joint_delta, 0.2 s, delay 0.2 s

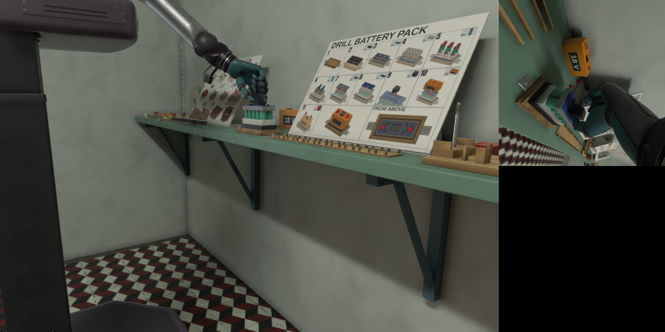R joints -65 75 -49 109 -40 9 72, 512 17 900, -6 -69 -72, 100 -4 -5, 14, tips 15 26 125, 16 68 126, 7 43 74, -10 40 66, -21 40 59. Torso joints 796. Base. Camera -66 -871 907, 52 83 -19, 85 -53 0

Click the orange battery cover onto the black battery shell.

R587393503488484435454511t500488500i499511500m500500501r500500500l500500500 B500500500
